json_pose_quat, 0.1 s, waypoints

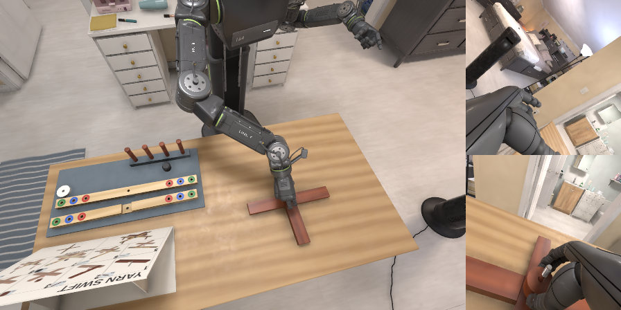R 686 -152 54, 13 30 -95, 90 -43 -1, 33, tips 13 16 105, 20 62 105, 5 62 105, -9 36 47, -18 35 42. L 352 366 268, 67 -74 3, -74 -65 19, 61, tips 13 11 103, 13 -89 104, 5 -37 62, -8 -34 56, -18 -33 50. Base. Camera 798 -442 767, -43 23 -88, 45 89 1
{"right": {"position": [0.686, -0.152, 0.054], "rotation": [0.092, -0.835, -0.525, -0.137], "gripper": 0.033, "thumb": [0.013, 0.016, 0.105], "index": [0.020, 0.062, 0.105], "middle": [0.005, 0.062, 0.105], "ring": [-0.009, 0.036, 0.047], "little": [-0.018, 0.035, 0.042]}, "left": {"position": [0.352, 0.366, 0.268], "rotation": [0.356, 0.660, -0.221, 0.624], "gripper": 0.061, "thumb": [0.013, 0.011, 0.103], "index": [0.013, -0.089, 0.104], "middle": [0.005, -0.037, 0.062], "ring": [-0.008, -0.034, 0.056], "little": [-0.018, -0.033, 0.050]}, "base": [0.000, 0.000, 0.000]}

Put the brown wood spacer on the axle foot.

{"right": {"position": [0.686, -0.152, 0.040], "rotation": [0.093, -0.836, -0.524, -0.134], "gripper": 0.035, "thumb": [0.013, 0.015, 0.105], "index": [0.020, 0.063, 0.105], "middle": [0.005, 0.063, 0.105], "ring": [-0.009, 0.037, 0.047], "little": [-0.018, 0.035, 0.043]}, "left": {"rotation": [0.355, 0.659, -0.221, 0.625], "thumb": [0.013, 0.010, 0.103], "index": [0.014, -0.089, 0.104], "ring": [-0.008, -0.034, 0.055]}}
